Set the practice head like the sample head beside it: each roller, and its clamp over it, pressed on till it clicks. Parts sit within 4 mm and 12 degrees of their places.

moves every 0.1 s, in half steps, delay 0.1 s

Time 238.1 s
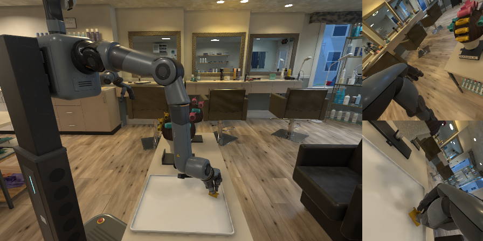C518 R535631411529596502537487592003t517535624i524556625m506552625r487540567e488506404 L401560565500600500449500414096t517513622i529394623m506393625r482393621e301537536

R458470524531510504500t501516495i500495498m500493496r500500497e498486491
R447480533535512506500t502521493i499493497m500491495e499504496
R442490537534512509500i499492496m500491495r500500497
R438496540534510512500i499491496m500490495r500500497
R436498544535510513500r500500497
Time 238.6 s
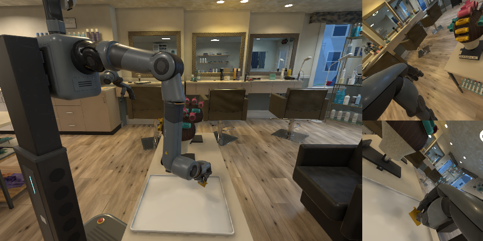C518 R521624420524593526547465581000t517538623i524555624m506551624r487540563e488502401 L400560565500600500449500414096t517513622i529394623m506393625r482393621e301537536

R434500548534512515500r500500497
R429502552533512517500
R427502556533510520500r500501497e496532508
R425502557531508521500e496532511
R423500561530508523500e495534514
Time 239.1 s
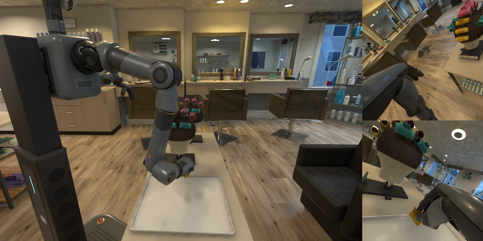C518 R500624437512583555563451560000t517538623i524555624m506550625r487541558e486511402 L400560565500600500449500414096t517513622i529394623m506393625r482393621e301537536

R422500559528510524500r500501499
R422498562528510524500
R422496562528510524500
R426494564527512525500r500501499
R427492563525512526500e489538518
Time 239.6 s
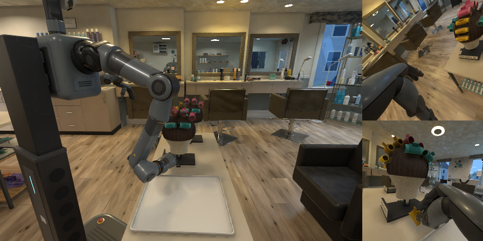C518 R480623453502569573578454542000t517538623i524555624m506550625r487542557e485518404 L400560565500600500449500414096t517513622i529394623m506393625r482393621e301537536

R432490562525512526500e489538521
R436488561525514526500e486538518
R441486558524516525500e485536514
R447482556522516526500e484534515
R453480554522518526500e484530515
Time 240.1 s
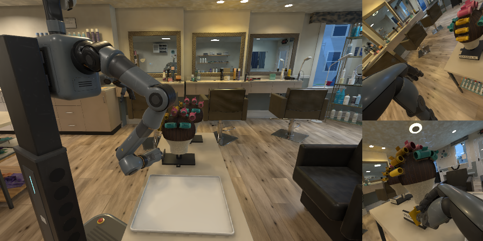C518 R460618472498548588594470518000t517538623i524555624m506550625r486543556e480530410 L400560565500600500449500414096t517513622i529394623m506393625r482393621e301537536

R459478552519518525500e484528515
R463476551519518525500e485526514
R468474550519520525500e484526515
R472476546519520525500e484524515
R474474542519520525500e485524514
